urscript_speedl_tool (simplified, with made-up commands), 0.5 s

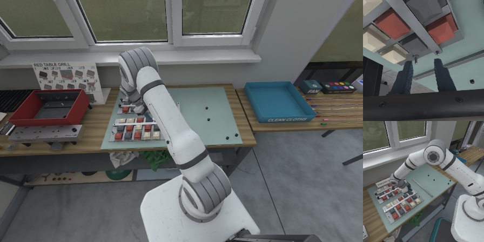R -174 696 570, 48 86 -19, 42 -4 91, 33. Base. Head -27 52. Camera 793, 0 79 62, 100 0 0

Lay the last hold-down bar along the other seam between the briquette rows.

speedl(in_tool([-0.098, 0.043, 0.025, 0.41, 0.04, 0.56]), a=5)
rq_move(180)
set_base([0.000, 0.000, 0.000])
set_head([0.00, 0.00])
